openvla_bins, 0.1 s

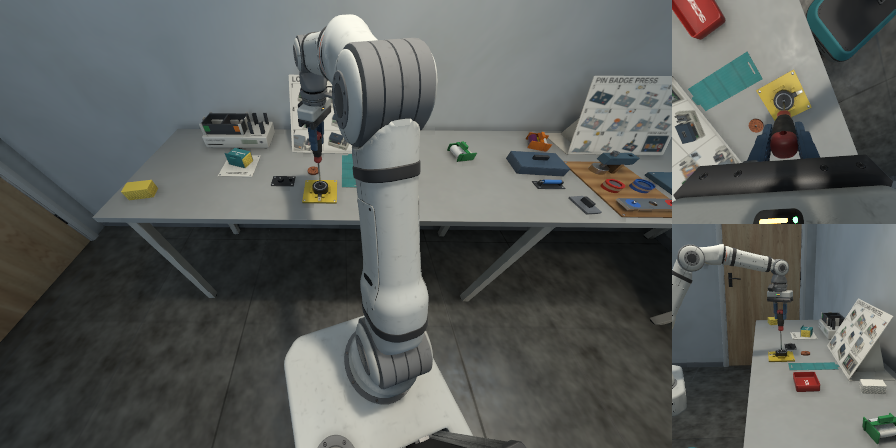R -58 -249 687, 0 63 78, -40 71 -57, 31. Base. Camera 567, 0 -65 -76

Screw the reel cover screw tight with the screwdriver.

128 128 128 128 156 163 0 128 128 128
